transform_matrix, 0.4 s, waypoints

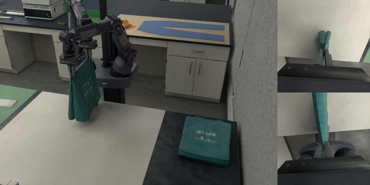R 293 11 364, 0 0 -100, 0 -100 0, 8. L 528 12 363, -1 1 -100, 0 -100 -1, 6. Base. Camera 1796 743 1128, -82 -22 -53, -26 97 0
right matrix: 1.000 0.003 -0.002 0.293 0.003 -1.000 -0.003 0.011 -0.002 0.003 -1.000 0.364; gripper: 0.008
left matrix: 1.000 0.000 -0.006 0.528 0.000 -1.000 0.005 0.012 -0.006 -0.005 -1.000 0.363; gripper: 0.006
base: 0.000 0.000 0.000

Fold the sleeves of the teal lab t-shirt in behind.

right matrix: 1.000 0.003 -0.004 0.292 0.003 -1.000 -0.005 0.011 -0.004 0.005 -1.000 0.385; gripper: 0.004
left matrix: 1.000 0.000 -0.006 0.526 0.000 -1.000 0.005 0.012 -0.006 -0.005 -1.000 0.384; gripper: 0.004
